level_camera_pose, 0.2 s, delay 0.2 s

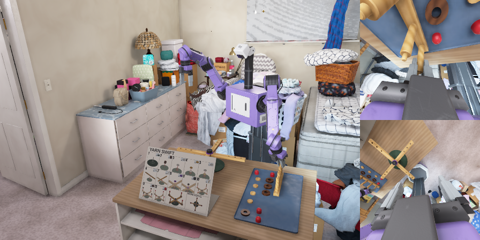R 19 432 1902, 0 100 0, -52 0 86, 94. L 563 878 1515, 35 90 25, -58 0 81, 17. Base. Camera 1770, -2 34 94, 100 6 0
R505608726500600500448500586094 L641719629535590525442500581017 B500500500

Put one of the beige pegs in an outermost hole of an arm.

L633702633534590526439500579007
